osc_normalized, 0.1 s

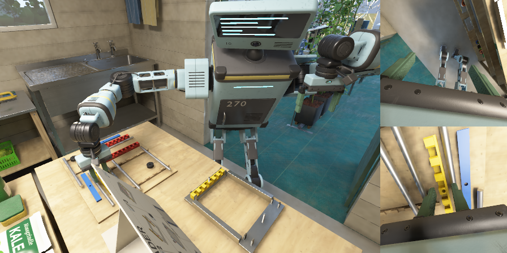R 431 -632 35, -1 0 -100, 70 -72 -1, 32. L 352 175 275, 0 0 -100, 0 -100 0, 110. Base. Camera 1002 -268 597, -86 -1 -51, 0 100 -2

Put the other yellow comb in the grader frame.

[0.000, 0.000, 0.000, 0.000, 0.000, 0.000, 0.86, 0.000, 0.000, 0.000, 0.000, 0.000, 0.000, -1.00, 0.000, 0.000, 0.000]
